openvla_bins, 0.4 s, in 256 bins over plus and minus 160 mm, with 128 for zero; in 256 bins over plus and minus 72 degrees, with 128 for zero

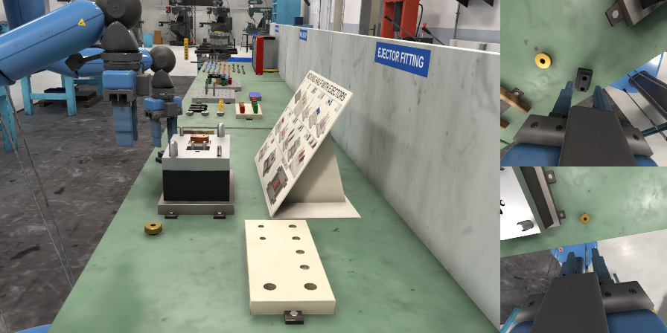R -224 -54 837, -2 95 31, 4 31 -95, 31. L -241 -72 1292, -2 95 30, -72 20 -67, 40. Base. Camera 398, 2 -95 -31

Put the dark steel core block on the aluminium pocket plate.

115 138 105 128 128 128 85 128 128 128 128 128 128 108 128 128 128
